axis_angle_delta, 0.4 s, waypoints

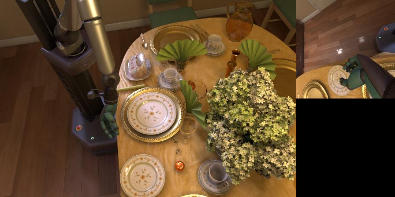R 525 -227 205, 80 -40 -45, -59 -37 -72, 26, tips 15 26 125, 21 67 126, 4 67 125, -12 68 122, -27 70 109. Camera 940 -433 1080, -38 41 -83, 80 60 -7

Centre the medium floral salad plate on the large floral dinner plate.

position: 3.0 -0.6 -8.5; rotation: 0.96 0.24 -0.16 28.0; gripper: 2.6; thumb: 0.0 0.0 0.0; index: 0.0 0.0 0.0; middle: 0.0 0.0 0.0; ring: 0.0 0.1 0.0; little: 0.0 0.0 0.0
